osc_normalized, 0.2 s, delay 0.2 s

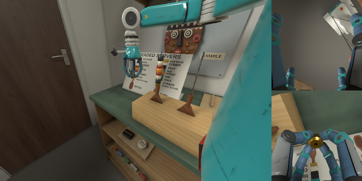R 434 -385 979, -1 0 -100, 55 -83 0, 18, tips 0 -17 123, 15 0 124, 0 14 123, -16 0 124. L 454 161 1274, 0 0 -100, 0 -100 0, 126, tips 0 73 123, 73 0 123, 0 -73 123, -73 0 123. Base. Head -49 26. Camera 137 -69 1103, 59 -68 -44, -75 -66 0

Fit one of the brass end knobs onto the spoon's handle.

[-0.055, 0.033, 0.146, 0.010, 0.006, 0.233, 0.96, 0.000, 0.000, 0.000, 0.000, 0.000, 0.000, 0.000, 0.000, 0.000, 0.000, 0.000, 0.000, 0.000, 0.000, 0.000, 0.000, 0.000, 0.000, -1.00, 0.000, 0.000, 0.000, 0.000, 0.000, 0.000, 0.000, 0.000, 0.000, 0.000, 0.000, 0.000, 0.000, 0.000, 0.000, 0.000, 0.000]
